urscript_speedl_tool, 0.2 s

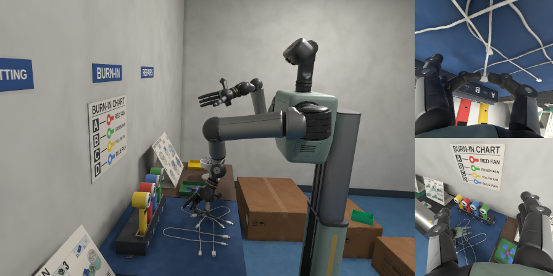R 13 165 1522, -83 33 -45, -48 1 88, 126, tips 0 -75 145, 23 74 147, 0 74 147, -23 74 147. L -20 661 1239, -39 90 -18, 54 7 -84, 10, tips 0 16 129, 23 -79 145, 0 -12 130, -23 -80 144. Base. Camera 724, 1 23 97, 100 -5 0

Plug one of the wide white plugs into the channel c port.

speedl(in_tool([0.000, 0.000, 0.000, 0.00, 0.00, 0.00]), a=5) # right
rq_move(0) # right
set_thumb([0.000, 0.000, 0.000]) # right
set_index([0.000, 0.000, 0.000]) # right
set_middle([0.000, 0.000, 0.000]) # right
set_ring([0.000, 0.000, 0.000]) # right
speedl(in_tool([-0.062, -0.077, 0.033, 0.33, 0.05, 0.73]), a=5) # left
rq_move(255) # left
set_thumb([0.000, -0.010, -0.005]) # left
set_index([0.000, 0.000, 0.000]) # left
set_middle([0.000, 0.015, -0.005]) # left
set_ring([0.000, 0.000, 0.000]) # left
set_base([0.000, 0.000, 0.00])
